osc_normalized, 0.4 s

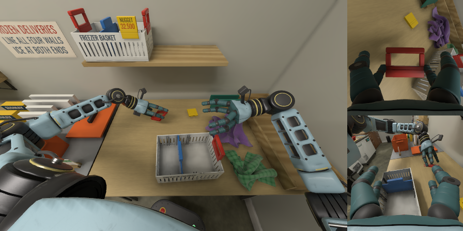R 435 4 248, -36 89 -28, 93 34 -15, 108, tips 19 -62 131, 19 62 131, -19 62 131, -19 -62 132. L 500 262 107, 42 -60 -68, -30 -80 52, 112, tips 19 77 126, 19 -77 126, -19 -50 133, -19 50 133. Base. Head 20 48. Camera 127 29 570, 62 23 -75, 35 -94 0

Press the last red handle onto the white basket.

[-0.014, 0.333, -0.145, 0.013, -0.029, 0.042, -0.93, 0.000, 0.000, 0.000, 0.000, 0.000, 0.000, 0.000, 0.000, 0.000, 0.000, 0.000, 0.000, -0.322, -0.249, 0.243, -0.180, -0.624, -0.454, -1.00, 0.000, 0.000, 0.000, 0.000, 0.000, 0.000, 0.000, 0.000, 0.000, 0.000, 0.000, 0.000, 0.000, 0.000, 0.000, 0.000, 0.000]
